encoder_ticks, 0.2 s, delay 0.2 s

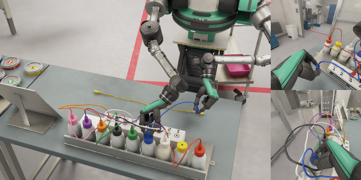R joints 78 -1 -81 40 22 -78 145, 726 -71 156, 65 13 -75, 16 -99 -4, 1, tips 17 37 123, 16 59 125, 7 45 63, -10 43 56, -22 42 51. L joints 63 41 -84 117 12 -89 145, 512 84 129, 52 -37 -77, -58 -81 0, 3, tips 15 -33 124, 16 -58 126, 6 -45 65, -10 -42 58, -21 -41 52. Torso joints 334. Base. Camera 1526 182 1072, -72 -27 -64, -33 94 -3
2932,2035,1123,2499,2295,1164,3697,1,17,37,123,16,59,125,7,45,63,-10,43,56,-22,42,51,2763,2512,1096,3383,2182,1039,3701,3,15,-33,124,16,-58,126,6,-45,65,-10,-42,58,-21,-41,52,334,0,0,2048

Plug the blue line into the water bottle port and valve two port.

2939,2044,1130,2516,2298,1153,3690,0,17,54,117,19,41,119,7,45,62,-10,43,56,-21,42,51,2763,2512,1096,3384,2182,1039,3702,0,16,-40,122,17,-52,123,6,-45,65,-11,-42,57,-21,-40,53,334,0,0,2048
